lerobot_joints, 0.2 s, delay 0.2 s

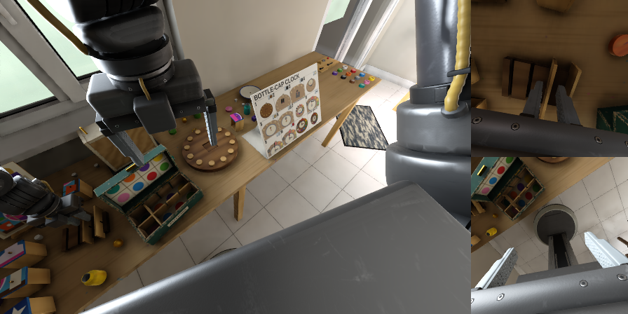R joints 137 3 -85 116 -71 44 -147, 317 5 445, 0 0 -100, 0 -100 0, 110. L joints 94 55 -122 106 -62 -5 -34, 454 413 64, 0 0 -100, 13 -99 0, 23. Torso joints 736. Base. Head -20 54. Camera 119 -25 661, 55 -20 -81, -34 -94 0
{"right_j1.pos": 137.2, "right_j2.pos": 3.1, "right_j3.pos": -85.3, "right_j4.pos": 115.9, "right_j5.pos": -70.9, "right_j6.pos": 44.5, "right_j7.pos": -147.2, "right_grip.pos": 100, "left_j1.pos": 94.1, "left_j2.pos": 55.2, "left_j3.pos": -121.8, "left_j4.pos": 105.7, "left_j5.pos": -62.1, "left_j6.pos": -5.1, "left_j7.pos": -33.7, "left_grip.pos": 21, "t1.pos": 735.6, "forward.pos": 0.0, "left.pos": 0.0, "turn_left.pos": 0.0, "pan.pos": -20.2, "tilt.pos": 54.4}

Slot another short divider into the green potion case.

{"right_j1.pos": 137.2, "right_j2.pos": 3.1, "right_j3.pos": -85.3, "right_j4.pos": 115.9, "right_j5.pos": -70.9, "right_j6.pos": 44.5, "right_j7.pos": -147.2, "right_grip.pos": 100, "left_j1.pos": 91.4, "left_j2.pos": 54.6, "left_j3.pos": -121.9, "left_j4.pos": 104.0, "left_j5.pos": -59.9, "left_j6.pos": -6.4, "left_j7.pos": -34.8, "left_grip.pos": 21, "t1.pos": 735.6, "forward.pos": 0.2, "left.pos": 0.0, "turn_left.pos": 0.0, "pan.pos": -20.0, "tilt.pos": 54.4}
